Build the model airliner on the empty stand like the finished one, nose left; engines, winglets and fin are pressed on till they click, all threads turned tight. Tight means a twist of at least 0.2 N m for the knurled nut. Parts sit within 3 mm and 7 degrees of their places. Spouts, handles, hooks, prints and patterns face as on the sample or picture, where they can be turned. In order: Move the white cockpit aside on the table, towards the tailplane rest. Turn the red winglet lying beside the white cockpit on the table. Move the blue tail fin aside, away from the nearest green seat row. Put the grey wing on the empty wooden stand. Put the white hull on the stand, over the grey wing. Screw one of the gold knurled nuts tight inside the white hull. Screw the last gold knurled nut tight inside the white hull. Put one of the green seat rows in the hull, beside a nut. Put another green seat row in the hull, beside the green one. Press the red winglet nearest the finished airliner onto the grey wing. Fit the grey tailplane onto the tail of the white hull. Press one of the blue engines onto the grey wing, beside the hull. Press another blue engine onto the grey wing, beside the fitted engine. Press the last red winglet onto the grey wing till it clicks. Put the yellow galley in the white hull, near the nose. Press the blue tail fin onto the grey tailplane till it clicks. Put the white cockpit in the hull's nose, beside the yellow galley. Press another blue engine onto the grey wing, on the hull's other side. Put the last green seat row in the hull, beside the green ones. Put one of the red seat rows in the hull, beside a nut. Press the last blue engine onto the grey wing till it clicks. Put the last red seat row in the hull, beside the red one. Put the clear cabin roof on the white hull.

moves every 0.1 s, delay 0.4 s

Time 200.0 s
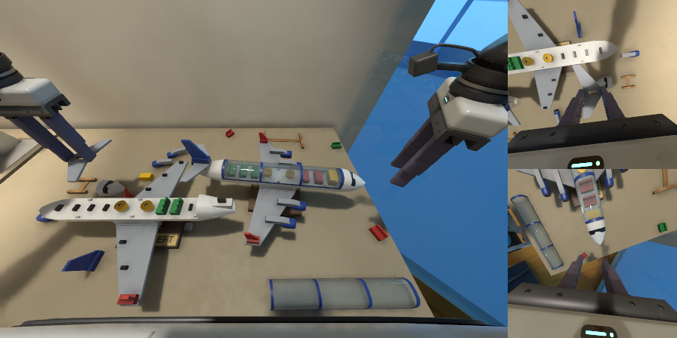C549 R572575308500600500550500586045e623523255 L395574322499600501400499500041e363518254 E500549

L561490484e520479519
L562493484e524479521
L563497484e528478522
L563499484e532479523
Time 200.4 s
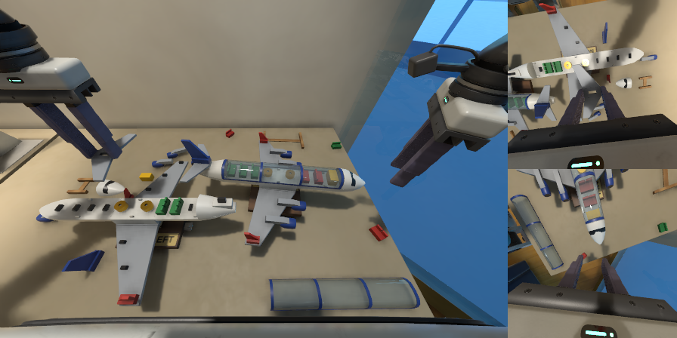C549 R572575308500600500550500586045e623523255 L420565314499600501400499500041e370509260 E500549

L563500484e536480523
L562502484e540481522
L560508484e542484522
L555516486e541490521
